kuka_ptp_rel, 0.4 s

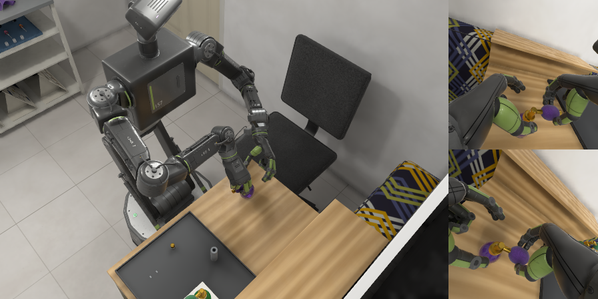R joints 81 14 -97 105 45 -92 102, 457 11 114, -4 -2 -100, 99 -16 -4, 33, tips 12 23 124, 25 71 125, 6 72 125, -10 43 56, -22 41 51. L joints 9 39 -26 118 42 -38 66, 463 90 123, 14 -83 -54, -99 -14 -3, 73, tips 15 -5 125, 23 -92 125, 6 -94 125, -9 -40 66, -21 -39 60. Torso joints 444. Base. Camera 945 -609 1332, -42 45 -79, 72 70 2

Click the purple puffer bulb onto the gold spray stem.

R: PTP_REL {A1 3.47, A2 4.51, A3 3.07, A4 7.12, A5 1.40, A6 -3.05, A7 -0.89}
R: GRIP(48.8)
R: SET_thumb({thumb_x 2.2, thumb_y -7.9, thumb_z 0.0})
R: SET_index({index_x -1.0, index_y 6.4, index_z 0.1})
R: SET_middle({middle_x 0.1, middle_y 5.7, middle_z 0.2})
R: SET_ring({ring_x 0.2, ring_y -1.4, ring_z 6.0})
R: SET_little({little_x -0.3, little_y -0.8, little_z 4.2})
L: PTP_REL {A1 -3.05, A2 -5.56, A3 0.29, A4 9.36, A5 -21.38, A6 -10.11, A7 2.02}
L: GRIP(56.5)
L: SET_thumb({thumb_x 0.1, thumb_y -4.5, thumb_z 0.2})
L: SET_index({index_x 0.0, index_y 5.8, index_z 0.0})
L: SET_middle({middle_x 0.0, middle_y 7.3, middle_z 0.0})
